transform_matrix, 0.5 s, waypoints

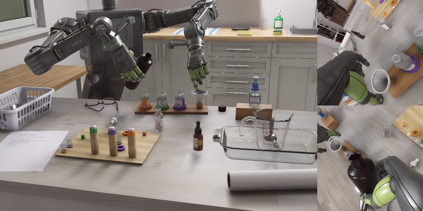R 467 -83 174, -38 71 -60, 77 -12 -63, 48, tips 15 16 124, 20 79 125, 3 80 125, -13 76 121, -28 76 109. L 605 103 112, 19 19 -96, -71 71 0, 53, tips 15 0 124, 15 -93 125, 6 -44 75, -10 -40 66, -21 -39 59. Base. Camera 1732 -747 512, -81 48 -32, 52 86 -3
right matrix: 0.520 0.766 -0.377 0.467 0.695 -0.124 0.708 -0.083 0.496 -0.630 -0.597 0.174; gripper: 0.048; thumb: 0.015 0.016 0.124; index: 0.020 0.079 0.125; middle: 0.003 0.080 0.125; ring: -0.013 0.076 0.121; little: -0.028 0.076 0.109
left matrix: -0.684 -0.705 0.187 0.605 -0.680 0.709 0.187 0.103 -0.265 0.000 -0.964 0.112; gripper: 0.053; thumb: 0.015 0.000 0.124; index: 0.015 -0.093 0.125; middle: 0.006 -0.044 0.075; ring: -0.010 -0.040 0.066; little: -0.021 -0.039 0.059
base: 0.000 0.000 0.000

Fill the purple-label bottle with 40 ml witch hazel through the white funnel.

right matrix: 0.522 0.765 -0.378 0.467 0.696 -0.126 0.706 -0.082 0.493 -0.631 -0.599 0.176; gripper: 0.034; thumb: 0.020 0.064 0.106; index: 0.020 0.051 0.119; middle: 0.004 0.065 0.121; ring: -0.011 0.070 0.120
left matrix: -0.683 -0.707 0.187 0.605 -0.682 0.708 0.185 0.105 -0.263 -0.001 -0.965 0.094; index: 0.014 -0.093 0.125; middle: 0.006 -0.043 0.075; ring: -0.010 -0.040 0.065; little: -0.021 -0.039 0.060
